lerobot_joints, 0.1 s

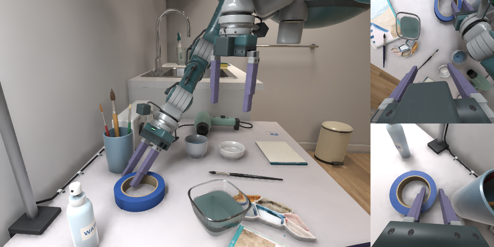R joints 17 20 -45 66 -8 -35 -125, 431 -174 760, 67 0 -75, 0 -100 0, 34. L joints 66 0 -86 99 66 -97 97, 237 -47 943, 0 0 -100, 0 -100 0, 80. Torso joints 632. Camera 612 234 1057, -61 -71 -34, -76 65 1
{"right_j1.pos": 17.0, "right_j2.pos": 20.2, "right_j3.pos": -45.3, "right_j4.pos": 66.3, "right_j5.pos": -7.5, "right_j6.pos": -35.0, "right_j7.pos": -125.3, "right_grip.pos": 43, "left_j1.pos": 65.5, "left_j2.pos": 0.4, "left_j3.pos": -86.4, "left_j4.pos": 99.3, "left_j5.pos": 66.2, "left_j6.pos": -97.0, "left_j7.pos": 96.7, "left_grip.pos": 100, "t1.pos": 632.1}

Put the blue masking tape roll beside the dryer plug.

{"right_j1.pos": 17.0, "right_j2.pos": 20.2, "right_j3.pos": -45.3, "right_j4.pos": 66.3, "right_j5.pos": -7.4, "right_j6.pos": -35.0, "right_j7.pos": -125.4, "right_grip.pos": 0, "left_j1.pos": 65.5, "left_j2.pos": 0.4, "left_j3.pos": -86.4, "left_j4.pos": 99.3, "left_j5.pos": 66.2, "left_j6.pos": -97.0, "left_j7.pos": 96.6, "left_grip.pos": 100, "t1.pos": 632.1}
